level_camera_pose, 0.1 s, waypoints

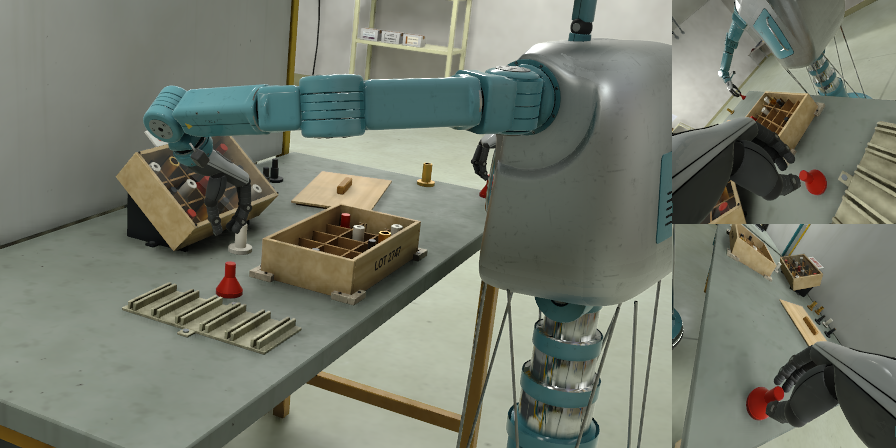R 440 569 2303, 0 100 0, -96 0 -30, 24, tips 15 27 125, 24 66 125, 6 66 125. L -146 495 1505, 0 100 0, -74 0 -67, 15, tips 15 -31 125, 23 -62 125, 7 -62 125. Base. Camera 628, 2 30 95, 100 -8 0
R610642826500600500404500470024t500500500i500500500m500500500 L463624626500600500426500433015t500500500i500500500m500500500 B500500500

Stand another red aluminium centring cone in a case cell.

R610643825500600500404500471016t500507500i500495500m500496500 L463624626500600500426500433016t500501499i500500499m500499500
